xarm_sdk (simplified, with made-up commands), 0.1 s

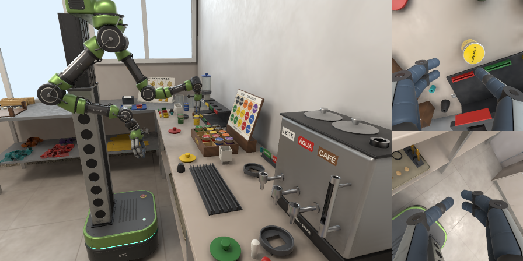R 175 -304 822, 14 -61 -78, -50 -72 48, 12, tips 0 -15 146, 12 14 147, -12 14 147. L 616 216 904, -1 0 -100, 45 89 -1, 61, tips 0 39 145, 12 -39 147, -12 -39 146. Base. Camera 202 -1442 1358, 22 92 -34, 97 -23 0
right.set_servo_cartesian([174.8, -303.8, 822.2, 148.6, -23.8, -20.9])
right.set_gripper_position(82)
right.move_thumb(0.0, -15.2, 145.5)
right.move_index(11.5, 14.2, 146.7)
right.move_middle(-11.5, 14.1, 146.8)
left.set_servo_cartesian([616.0, 216.3, 903.8, -179.7, -0.3, 153.3])
left.set_gripper_position(412)
left.move_thumb(0.0, 39.5, 145.0)
left.move_index(11.5, -38.8, 146.6)
left.move_middle(-11.5, -38.8, 146.4)
base.move(0.0, 0.0, 0.0)

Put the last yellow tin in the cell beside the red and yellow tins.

right.set_servo_cartesian([174.9, -303.7, 822.3, 148.6, -23.8, -20.8])
right.set_gripper_position(80)
right.move_thumb(0.0, -14.7, 145.0)
right.move_index(11.5, 13.5, 146.6)
right.move_middle(-11.5, 14.0, 146.9)
left.set_servo_cartesian([615.2, 253.0, 897.4, -180.0, -0.2, 157.0])
left.set_gripper_position(415)
left.move_thumb(0.0, 39.4, 145.0)
left.move_index(11.5, -38.6, 146.6)
left.move_middle(-11.5, -38.6, 146.4)
base.move(0.0, 0.1, 0.0)
